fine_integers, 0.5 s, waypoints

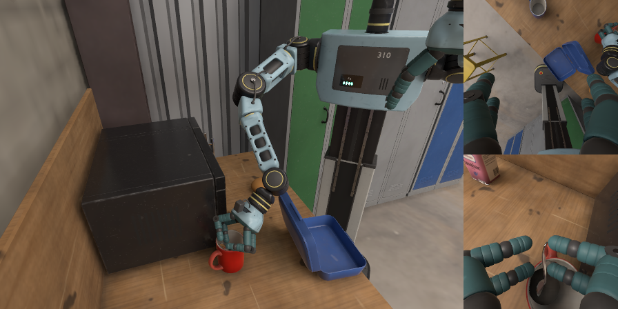R 670 -228 118, 71 -36 -61, -34 -93 16, 16, tips 19 -16 109, 19 16 109, -19 15 109, -19 -15 109. L 559 128 522, 0 0 -100, 0 -100 0, 112, tips 19 66 131, 19 -66 131, -19 -66 131, -19 66 131. Camera 1085 33 675, -76 -42 -49, -47 88 -3
66956,-22837,11840,25582,-3484,12032,1569,1859,-1631,10881,1857,1558,10892,-1857,1523,10888,-1857,-1544,10885,55860,12827,52201,-31407,0,40,11170,1856,6610,13104,1857,-6609,13104,-1857,-6609,13104,-1857,6613,13102

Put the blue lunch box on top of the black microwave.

64960,-19256,21261,26096,-1718,10719,6264,1859,-4011,12768,1857,3842,12757,-1857,3851,12744,-1857,-3853,12743,55849,12837,52212,-31401,-3,35,11170,1857,6610,13104,1857,-6609,13104,-1857,-6609,13104,-1857,6613,13102
